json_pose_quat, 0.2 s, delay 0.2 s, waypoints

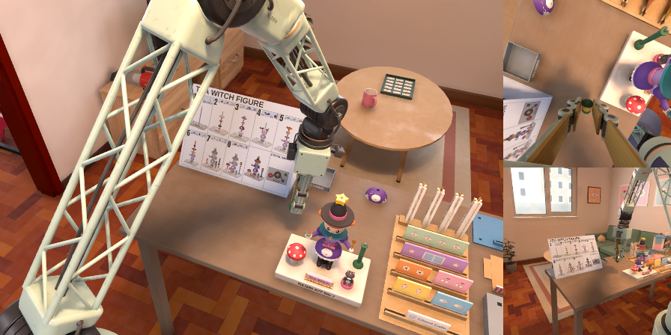R 674 -261 119, -1 7 -100, -96 -27 -1, 27. Camera -125 -415 956, 70 27 -66, 38 -92 3
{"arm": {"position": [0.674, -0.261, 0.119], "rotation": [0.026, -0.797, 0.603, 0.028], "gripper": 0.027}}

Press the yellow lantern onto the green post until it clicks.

{"arm": {"position": [0.692, -0.306, 0.150], "rotation": [-0.024, -0.904, 0.424, -0.049], "gripper": 0.022}}
